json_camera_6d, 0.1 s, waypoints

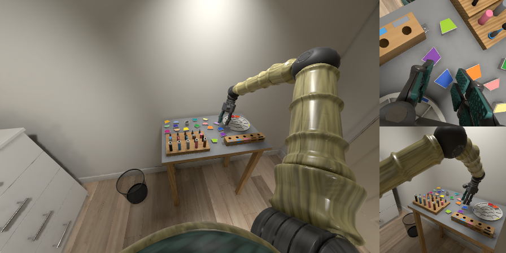R 259 -35 971, -23 91 35, -77 -39 51, 44. Camera 667, 0 -78 -62
{"arm": {"position": [0.259, -0.035, 0.971], "rotation": [-0.597, 0.151, -0.788, -0.768, -0.393, 0.506], "gripper": 0.044}}

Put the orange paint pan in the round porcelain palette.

{"arm": {"position": [0.187, -0.046, 1.000], "rotation": [-0.903, -0.164, -0.397, -0.227, -0.602, 0.765], "gripper": 0.044}}
